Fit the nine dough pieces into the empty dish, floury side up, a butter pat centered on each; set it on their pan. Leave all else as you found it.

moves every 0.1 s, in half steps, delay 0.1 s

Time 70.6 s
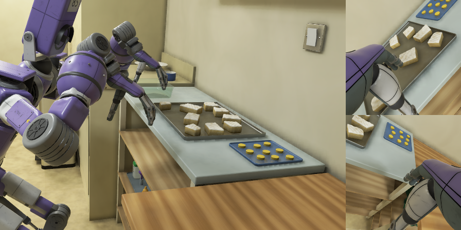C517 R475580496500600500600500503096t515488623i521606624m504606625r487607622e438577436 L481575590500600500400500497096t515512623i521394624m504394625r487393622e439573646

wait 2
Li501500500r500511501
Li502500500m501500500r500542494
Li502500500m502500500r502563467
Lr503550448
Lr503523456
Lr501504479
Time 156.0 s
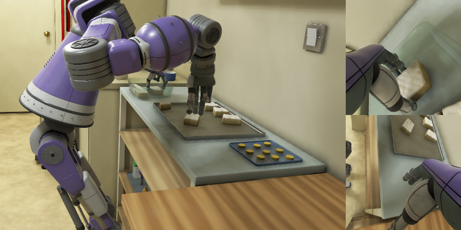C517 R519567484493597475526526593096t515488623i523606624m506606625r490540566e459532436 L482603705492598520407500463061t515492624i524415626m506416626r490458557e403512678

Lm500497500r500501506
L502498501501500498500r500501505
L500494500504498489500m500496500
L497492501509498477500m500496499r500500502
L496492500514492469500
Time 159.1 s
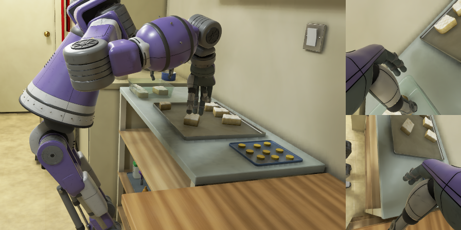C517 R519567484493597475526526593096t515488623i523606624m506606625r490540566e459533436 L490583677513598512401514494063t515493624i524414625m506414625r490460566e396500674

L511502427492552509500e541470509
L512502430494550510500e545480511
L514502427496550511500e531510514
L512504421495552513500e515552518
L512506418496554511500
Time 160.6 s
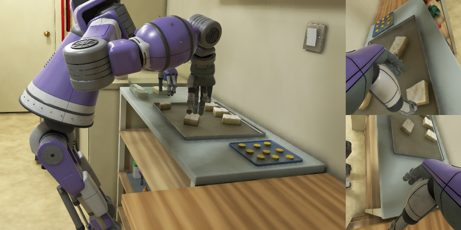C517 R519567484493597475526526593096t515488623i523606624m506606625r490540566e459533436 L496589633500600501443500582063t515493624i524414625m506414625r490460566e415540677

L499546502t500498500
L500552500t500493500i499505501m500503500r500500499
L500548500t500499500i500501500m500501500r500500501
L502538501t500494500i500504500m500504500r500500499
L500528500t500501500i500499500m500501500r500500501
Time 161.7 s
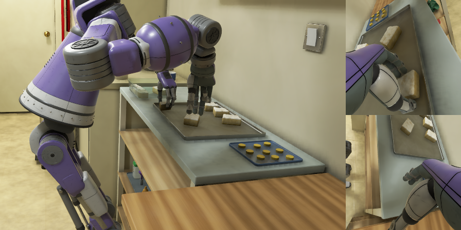C517 R519567484493597475526526593096t515488623i523606624m506606625r490540566e459533436 L496603634500600501443500582052t515487624i524420625m506420625r490460566e415546674

Lt500496500i500505500m500505500
Lt500496500i500505500m500505500
Lt500496500i500505500m500505500
Lt500496500i500505500m500505500
Lt500498500i500501500m500501500
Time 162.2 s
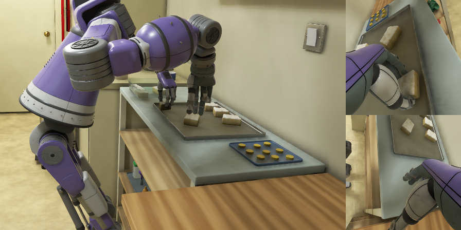C517 R519567484493597475526526593096t515488623i523606624m506606625r490540566e459533436 L496603634500600501443500582041t515483625i524426625m506426626r490460566e415546674

Lt500492499i500502500m500503499r500500498
Lt501487498i499504499m500505498r500500497
Lt501485497i499506499m500506498
Lt501485497i499508499m500508498r500500497
Lr500500497
hold
Lr500500497
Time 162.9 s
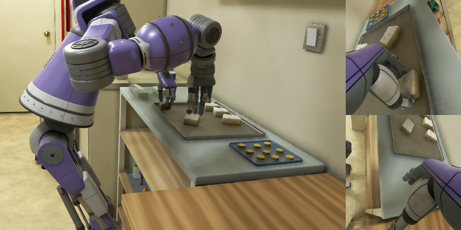C517 R519567484493597475526526593096t515488623i523606624m506606625r490540566e459533436 L496603634500600501443500582039t515481624i523427626m507427625r490459561e415546674

L500496500
L500470500
L503440502500502500500r500499497
L514416515500510500500
L526410534500518500500
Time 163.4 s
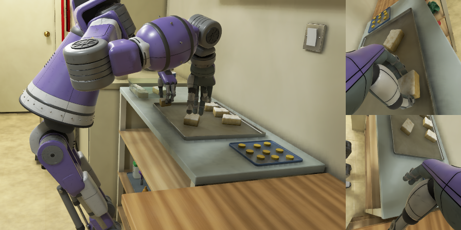C517 R519567484493597475526526593096t515488623i523606624m506606625r490540566e459533436 L497595634500600501444500583039t515481624i523427626m507427625r490459558e416543676

L548438564500532500500r500499499
L563476585499546502500
L565496590499552502500
L557502588500554500500
L544504582502554501500
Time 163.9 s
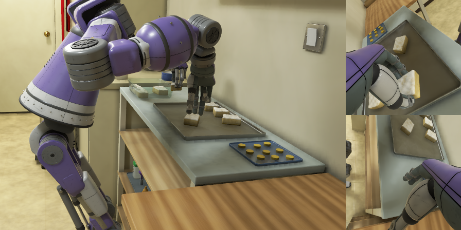C517 R519567484493596475526526593096t515488623i523606624m506606625r490540566e459533436 L511584654500600499477501597039t515481624i523427626m507427625r490458556e440548673

L531504577502554501500e595472485
L514504569503554499500e574456493
L498504569503554499500e559450496
L481504563503552499500e539454500
L465502558503552499500e520456505
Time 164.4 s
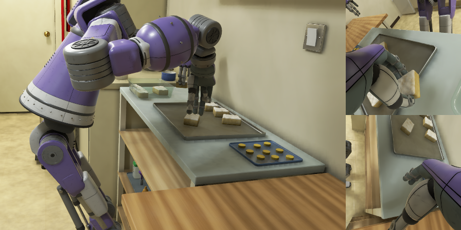C517 R519567484493596475526526593096t515488623i523606624m506606625r490540566e459533436 L515585673500600499527501596039t515481624i523427626m507427625r490458556e459537671

L450504552503554502500e497456512
L438504549502554501500e478456522
L428504543502550501500e458464526
L426502537500546500500e451472524
L440502527500538500500e457480516
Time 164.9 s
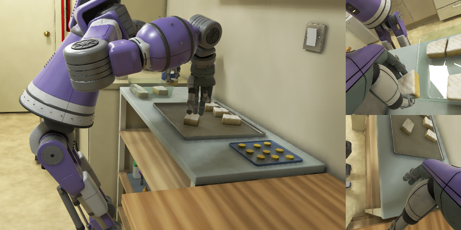C517 R519567484493597475526526593096t515488623i523606624m506606625r490540566e459533436 L499585686500600500569500573039t515481624i523427626m507427625r490458556e452527677

L456502518502526501500e468488511
L478500510502514501500
hold
hold
hold
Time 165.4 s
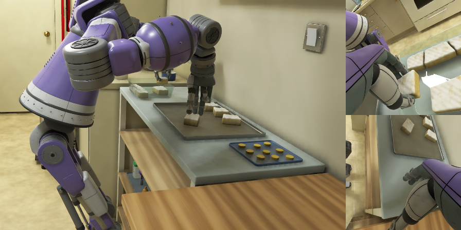C517 R519567484493597475526526593096t515488623i523606624m506606625r490540566e459532436 L492586690500600500580500560039t515481624i523427626m507427625r490458556e447526678

L501520498500502500500
L499542497500504500500
L498552499
L500552500500502500500
L501546498
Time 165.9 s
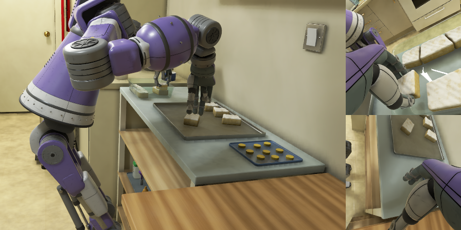C517 R519567484493597475526526593096t515488623i523606624m506606625r490540566e459532436 L491596689500600500581500558039t515481624i523427626m507427625r490458556e449530677

L501538498
L500528500
L500522500
hold
hold
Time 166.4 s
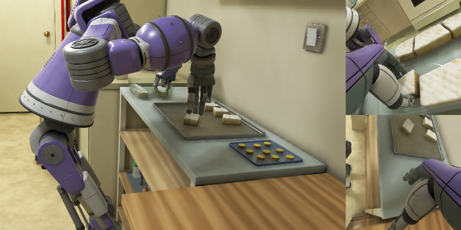C517 R519567484493597475526526593096t515488623i523606624m506606625r490540566e459532436 L491603689500600500582500558039t516481624i524427626m507427625r490458556e451533676

L500506500t499489499i500506499m499505499r500499500
Lt500496500i500502500m500502500
Lt500501500i500499500m500499500r500501500
Li500498500m500499500r500501500
Lt500501500i500498500m500498500
Lt500502500i500498500m500497500
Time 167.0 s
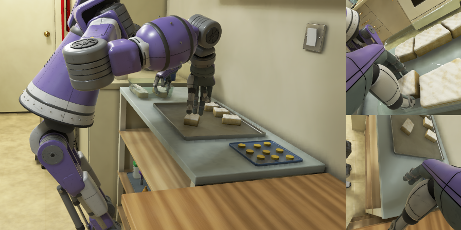C517 R519567484493597475526526593096t515488623i523606624m506606625r490540566e459532436 L491603689500600499582500558042t516483625i524425626m506426626r490458555e451533676

Lt500504500i500496500m500496500
Lr500499501
Lt500501500
hold
L500504500503500499500
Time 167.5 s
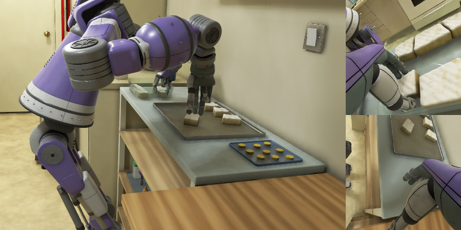C517 R519567484493597475526526593096t515488623i523606624m506606625r490540566e459532436 L491603689500600499582500558049t516486625i524421626m507422626r490458556e451533676

L498502499504500489500
L497500498507500476500
L490496497512502465500
L489494498513502459500
L494492499513504454500
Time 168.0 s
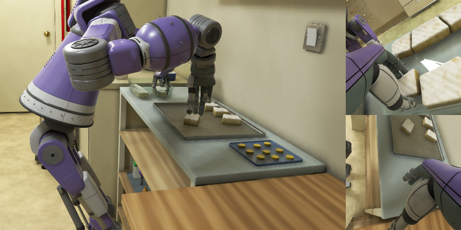C517 R519567484493597475526526593096t515488623i523606624m506606625r490540566e459532436 L491602689520598505580481556049t516486625i524421626m507422626r490458556e440530679

L500492500512506453500
L503492502512506453500
L505492503510506460500i500499500m500499500r500501501
L513494505508506472500
L521496508505504484500
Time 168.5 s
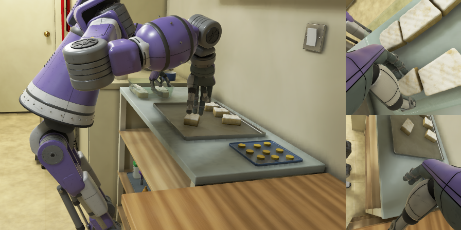C517 R519567484493597475526526593096t515488623i523606624m506606625r490540566e459532436 L494599690558580513567444548050t516486625i524420626m507421626r490458557e417523681

L517500506502502492500
hold
Lt499504500
Lt499505500i499500500
L502500501t499506500
L500496500
L497490498498500503500t499507500
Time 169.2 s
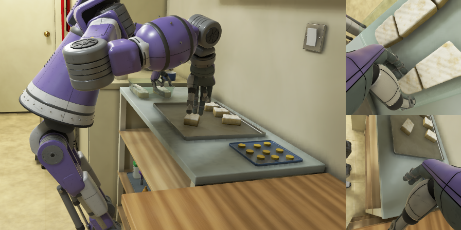C517 R519567484493597475526526593096t515488623i523606624m506606625r490540566e459532436 L496599691561578514566441547049t516484624i523419626m507421626r490458557e417523681

L497472501493500512500
L502454501486498520500t500501500r500500502
L512438491479492527500t500498500i501501499r500501505e551498505
L521434480476482532500t500497500r500501506
L534450462482466526500i500501500r500501505
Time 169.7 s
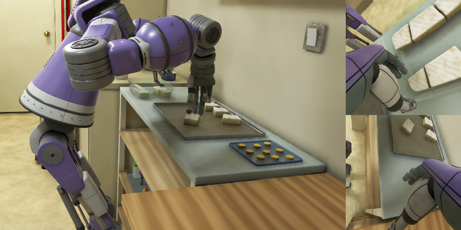C517 R519567484493596475526526593096t515488623i523606624m506606625r490540566e459533436 L497586688545589505571461558051t515487624i524421625m507421626r490459562e426523681

L543478444489454519500r500500504
L548492436495448513500
L549498438497446510500
L549500438496446507500
L549500438494446506500
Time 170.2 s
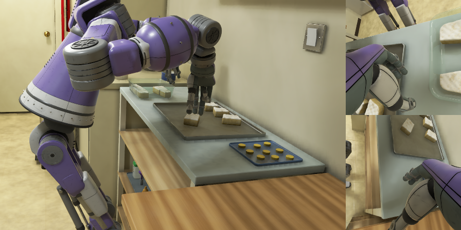C517 R519567484493596475526526593096t515488623i523606624m506606625r490540566e459533436 L509583673528595517539473588050t515486624i523421626m507421626r490459566e437525680

L549500438493448508500e534502495
L550500437493446508500
L549500438492446505500
L549500438491446504500
L549498441491446504500
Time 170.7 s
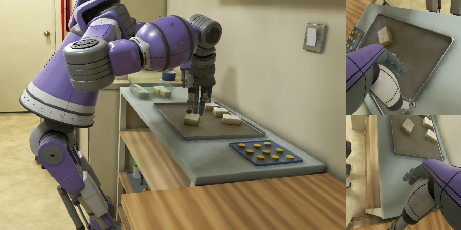C517 R519567484493596475526526593096t515488623i523606624m506606625r490540566e459533436 L522583656512597521493480598050t515486624i523421626m507421626r490459566e446527679

L549500441492448502500
L548500440492448502500
L547500442492448502500
L547500442491446499500e530500490
L548500440489446498500e531498488
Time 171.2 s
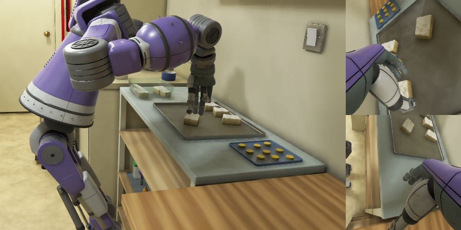C517 R519567484493596475526526593096t515488623i523606624m506606625r490540566e459533436 L534583640501599517447486584050t515486624i523421626m507421626r490459566e454529676

L548498440489446498500
L547500442491448499500
L548502440492446498500
L548500440491446495500
L546500443491448495500
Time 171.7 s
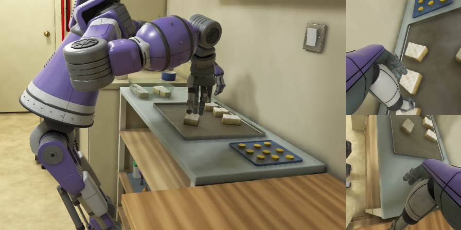C517 R519567484493596475526526593096t515488623i523606624m506606625r490540566e459532436 L547583623497600507413493549050t515486624i523421626m507421626r490459566e465530670

L545502441491448495500
L544504442494448494500
L545508441494446494500
L544516442498448496500e560520443
L543526444499450497500e561520434
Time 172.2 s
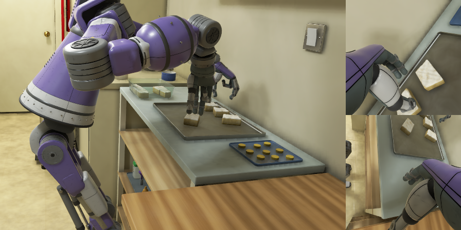C517 R519567484493596475526526593096t515488623i523606624m506606625r490540566e459533436 L560585607499600500400499503050t515486624i523421626m507421626r490459566e479535658

L536526456501460498500
L524520468501472498500
L512512484501484498500
hold
L499502502500500500500
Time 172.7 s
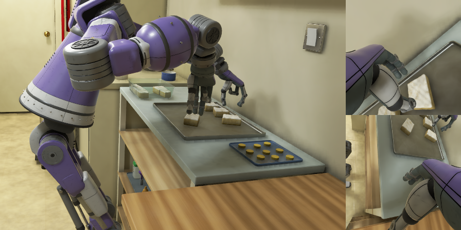C517 R519567484493596475526526593096t515488623i523606624m506606625r490540566e459533436 L566589599500600500402500480050t515486624i523421626m507421626r490459566e487539648

L499502502
L500502500t500502501i500497500m500497500
L500512500t500508501i500491500m500491500
L500526500t500513500i500486500m500486500
L500534500t500513500i500487500m500487500
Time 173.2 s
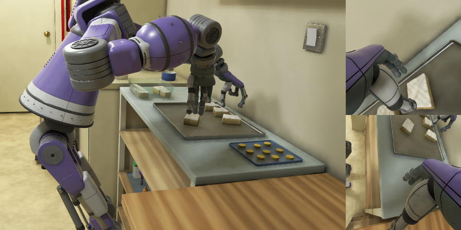C517 R519567484493597475526526593096t515488623i523606624m506606625r490540566e459533436 L566591600500600500402500481061t515491625i523415626m507415626r490459566e487539648

L500534500
L502532501
L500532500
L500528500
L500526500
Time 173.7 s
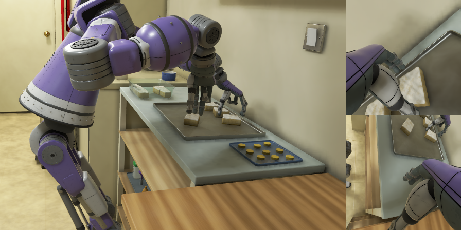C517 R519567484493597475526526593096t515488623i523606624m506606625r490540566e459533436 L566601600500600500402500481082t515502625i523405626m507404626r490459566e485545646

L500516500
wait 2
Li500502500m500502500
Lt500497500i500504500m500504500
hold
Li500504500m500504500
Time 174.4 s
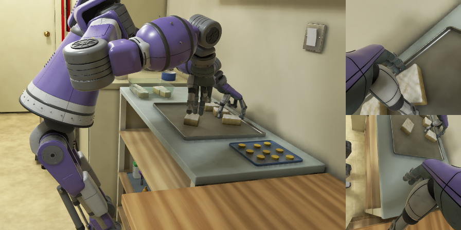C517 R519567484493597475526526593096t515488623i523606624m506606625r490540566e459533436 L566603600500600500402500481078t515500625i523407626m507407626r490459566e485546646

Lt500498500i500504500m500504500
Lt500498500i500504500m500505500
Lt500498500i500504500m500505500
Lt500498500i500504500m500505500
Lt500498500i500504500m500505500
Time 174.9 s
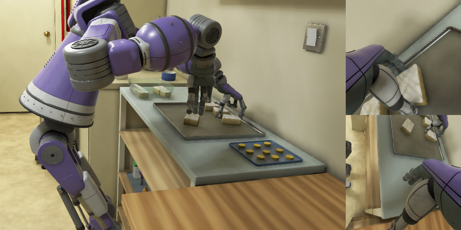C517 R519567484493597475526526593096t515488623i523606624m506606625r490540566e459533436 L566603600500600500402500481069t515497625i523413626m507414626r490459566e485546646

Li500504500m500505500
Lt500503500i500504500m500500499
Lt500499500i501500500m500501499
Lt500492500i500501500m500503499r500500499
Lt500486500i500505500m500507499r500500497
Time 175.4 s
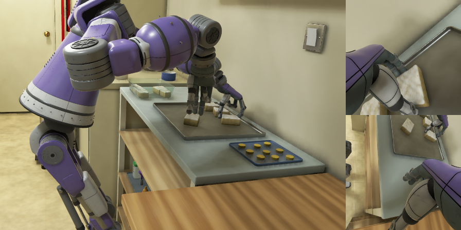C517 R519567484493597475526526593096t515488623i523606624m506606625r490540566e459533436 L566603600500600500402500481066t515498625i524416626m506417625r490459566e485546646

Lt500486500i499506500m500507499
L500496500t500487500i499508499m500509499r500500497
L500472500t501487500i499508499r500500497e505480508
L498442503t501486499i500508499e506466513
L487416513500498500500r500500497e499458525
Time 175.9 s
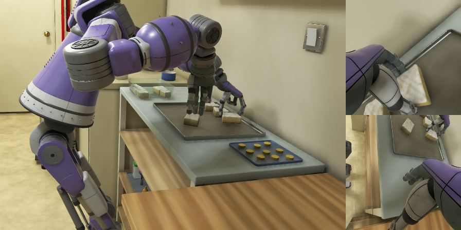C517 R519567484493597475526526593096t515488623i523606624m506606625r490540566e459533436 L566597600500600500402500481061t515495625i523418625m507419625r490459561e486542647

L472408527500496500500e488456539
L446440554500492500500r500499497
L424478580499488502500
L411498594499486502500
L409502593499486502500m499507499r500499498e408490571
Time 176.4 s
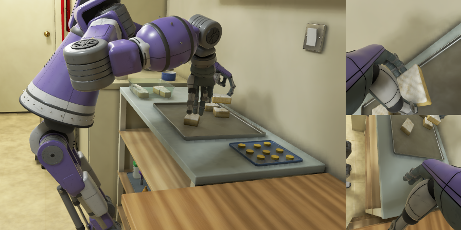C517 R519567484493597475526526593096t515488623i523606624m506606625r490540566e459533436 L552584613501600500404501474061t515495624i524418625m507420625r490458557e477536659

L409504593501486503500e400484566
L409504593501486503500e395482558
L411504594500484500500e388480550
L408504594499484502500e386476539
L408502594499486502500e379466530
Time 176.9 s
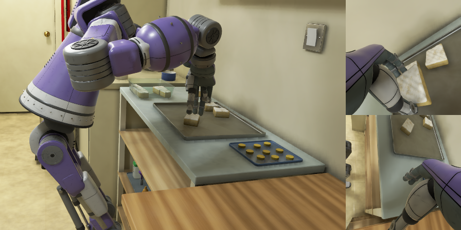C517 R519567484493597475526526593096t515488623i523606624m506606625r490540566e459533436 L525584641501600500409501459061t515495624i524418625m506420625r490457555e443531678

L413504590501486503500
L409504593502486501500
L410502591500486500500
L412502592500486500500
L415502591499486502500
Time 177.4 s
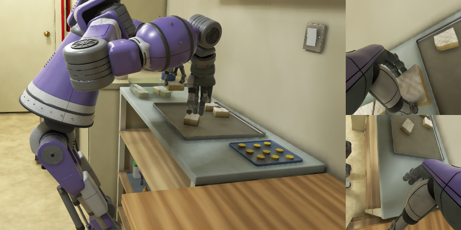C517 R519567484493597475526526593096t515488623i523606624m506606625r490540566e459533436 L501585666501600500415501448061t515495624i524418625m506420625r490457555e411520680

L413502590499486502500
L419502584500486500500
L435502566502490501500e444468476
L456500546502492501500e464484483
L479498523500496500500
